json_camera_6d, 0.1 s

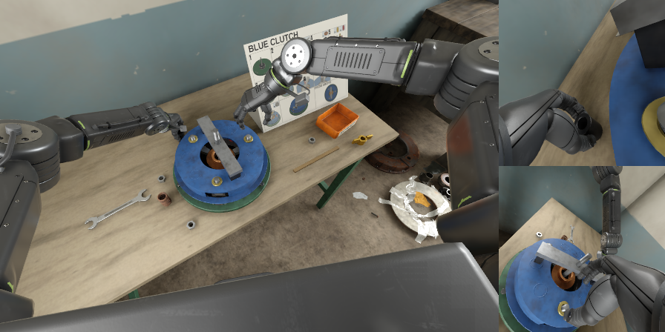R 12 -118 590, -1 51 86, -99 12 -8, 50, tips 13 8 104, 20 70 106, 6 71 105, -8 34 54, -18 33 48. L -255 -117 784, 0 53 85, -1 85 -53, 26, tips 13 -19 104, 20 -58 105, 5 -57 105, -9 -34 53, -18 -33 48. Base. Camera 1457, 0 -52 -85
{"right": {"position": [0.012, -0.118, 0.590], "rotation": [0.143, 0.852, -0.503, -0.990, 0.117, -0.084], "gripper": 0.050, "thumb": [0.013, 0.008, 0.104], "index": [0.020, 0.070, 0.106], "middle": [0.006, 0.071, 0.105], "ring": [-0.008, 0.034, 0.054], "little": [-0.018, 0.033, 0.048]}, "left": {"position": [-0.255, -0.117, 0.784], "rotation": [1.000, 0.005, -0.002, -0.005, 0.850, -0.527], "gripper": 0.026, "thumb": [0.013, -0.019, 0.104], "index": [0.020, -0.058, 0.105], "middle": [0.005, -0.057, 0.105], "ring": [-0.009, -0.034, 0.053], "little": [-0.018, -0.033, 0.048]}, "base": [0.000, 0.000, 0.000]}

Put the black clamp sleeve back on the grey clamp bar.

{"right": {"position": [0.072, -0.118, 0.615], "rotation": [-0.065, 0.859, -0.509, -0.998, -0.061, 0.026], "gripper": 0.051, "thumb": [0.013, 0.008, 0.104], "index": [0.020, 0.070, 0.106], "middle": [0.006, 0.071, 0.105], "ring": [-0.008, 0.034, 0.055], "little": [-0.018, 0.033, 0.049]}, "left": {"position": [-0.254, -0.124, 0.772], "rotation": [1.000, 0.004, -0.002, -0.005, 0.850, -0.527], "gripper": 0.011, "thumb": [0.014, -0.029, 0.103], "index": [0.020, -0.051, 0.104], "middle": [0.005, -0.053, 0.104], "ring": [-0.009, -0.034, 0.052], "little": [-0.017, -0.033, 0.047]}, "base": [0.000, 0.000, 0.000]}
